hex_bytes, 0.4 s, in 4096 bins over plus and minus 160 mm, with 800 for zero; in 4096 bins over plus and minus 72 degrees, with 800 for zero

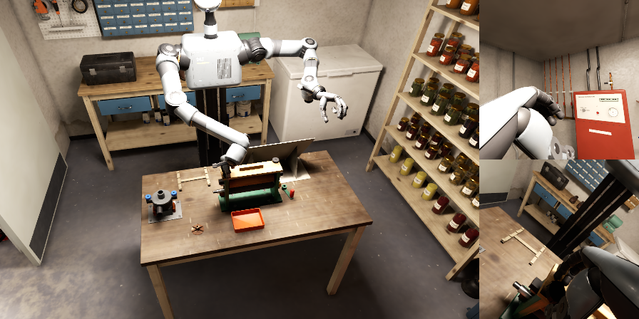R -52 1039 1071, 0 100 -1, -26 1 96, 41, tips 17 18 123, 26 75 124, 6 75 124, -13 40 67. L 397 738 1101, 5 58 -81, -72 58 37, 45, tips 17 -16 123, 26 -77 125, 6 -77 125, -13 -40 67. Base. Camera 1288, 1 66 75, 100 -1 0

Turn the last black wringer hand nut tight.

8068077F77F780880DA1D80183E8008057CC8008007CE800800800800800800800800800800884800800800800800800800800800800800800800800800
